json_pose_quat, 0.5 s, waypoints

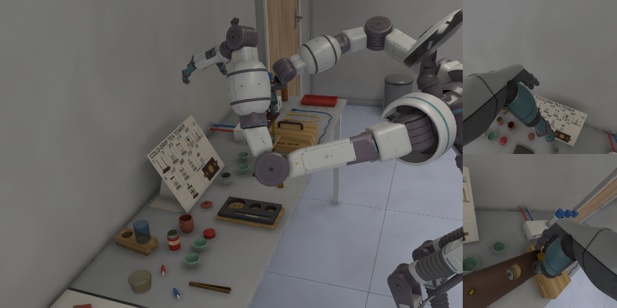R 855 57 274, -1 0 -100, 91 -41 0, 30, tips 22 36 152, 35 86 155, 9 86 154. L 756 506 603, 54 -33 -77, -53 -85 0, 119, tips 21 14 152, 30 -130 154, 6 -130 154. Base. Camera -612 1603 1189, 67 -58 -47, -69 -72 -8
{"right": {"position": [0.855, 0.057, 0.274], "rotation": [0.001, -0.839, -0.544, 0.003], "gripper": 0.030, "thumb": [0.022, 0.036, 0.152], "index": [0.035, 0.086, 0.155], "middle": [0.009, 0.086, 0.154]}, "left": {"position": [0.756, 0.506, 0.603], "rotation": [0.093, 0.906, -0.257, 0.324], "gripper": 0.119, "thumb": [0.021, 0.014, 0.152], "index": [0.030, -0.130, 0.154], "middle": [0.006, -0.130, 0.154]}, "base": [0.000, 0.000, 0.000]}

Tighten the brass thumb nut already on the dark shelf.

{"right": {"position": [0.854, 0.049, 0.273], "rotation": [0.001, -0.841, -0.541, 0.005], "gripper": 0.034, "thumb": [0.021, 0.032, 0.153], "index": [0.033, 0.082, 0.154], "middle": [0.009, 0.089, 0.155]}, "left": {"position": [0.755, 0.506, 0.603], "thumb": [0.021, 0.013, 0.152]}}
